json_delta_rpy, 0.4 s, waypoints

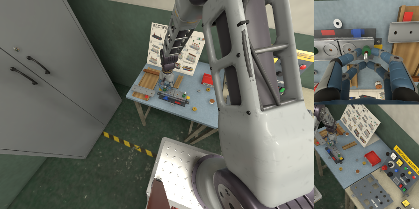R 660 302 892, 1 0 -100, 5 100 0, 19, tips 18 -17 146, 18 17 146, -18 7 143, -18 -8 143. Camera 187 210 1502, 46 15 -88, 31 -95 0

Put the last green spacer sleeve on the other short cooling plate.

{"arm": {"position": {"x": 32.5, "y": 6.7, "z": 16.3}, "rotation": {"roll": 0.0, "pitch": 0.0, "yaw": 1.2}, "grip": 0.24, "thumb": {"thumb_x": 0.0, "thumb_y": -6.5, "thumb_z": 0.1}, "index": {"index_x": 0.0, "index_y": 6.0, "index_z": 0.0}, "middle": {"middle_x": 0.0, "middle_y": 11.1, "middle_z": 2.0}, "ring": {"ring_x": 0.0, "ring_y": -10.6, "ring_z": 2.0}}}
